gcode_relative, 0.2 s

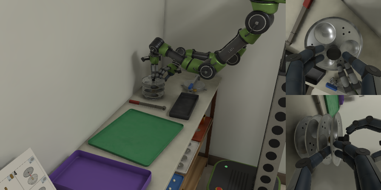R 650 39 115, 37 89 -26, 10 24 96, 2, tips 0 -10 146, 12 9 147, -12 9 147. L 676 101 152, 0 0 -100, 53 -85 0, 38, tips 0 28 145, 12 -28 147, -12 -27 147. Base. Camera -5 1887 964, 35 -82 -45, -92 -40 2

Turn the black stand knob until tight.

T1 G91 G1 X0.0 Y0.0 Z0.0 A0.0 B0.0 C0.0 S0.0
T1 M100 (thumb) 0.0 -1.9 0.1
T1 M100 (index) 0.0 -2.6 0.1
T1 M100 (middle) 0.0 -2.6 0.1
T2 G91 G1 X0.5 Y0.6 Z-2.8 A0.0 B0.0 C0.0 S38.5
